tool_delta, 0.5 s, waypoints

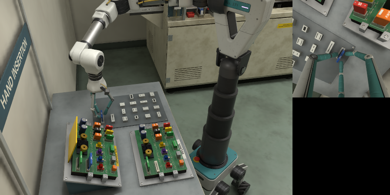R -221 840 962, 0 100 0, -98 0 -19, 29, tips 0 -18 200, 19 11 200, -20 11 200. Base. Camera 892, 0 61 79, 100 1 0

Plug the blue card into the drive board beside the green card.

R500499511500500500499t500501500i500500500m500500499 B500500500
